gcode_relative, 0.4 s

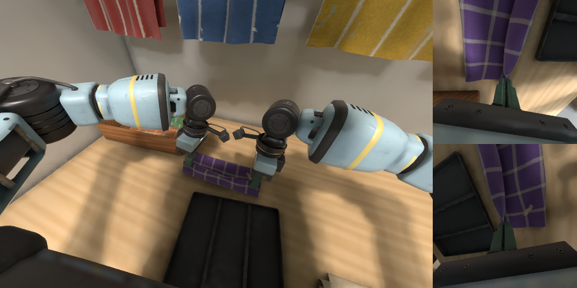R 469 -43 48, -20 9 -97, 97 -13 -21, 2. L 500 169 50, -19 19 -96, -97 13 22, 2. Base. Head 12 45. Camera 215 17 445, 69 15 -71, 21 -98 0

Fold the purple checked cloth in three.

T1 G91 G1 X20.8 Y-2.4 Z-2.7 A0.5 B5.5 C0.1 S0.0
T2 G91 G1 X21.1 Y-2.9 Z-2.8 A0.4 B5.5 C0.0 S0.0
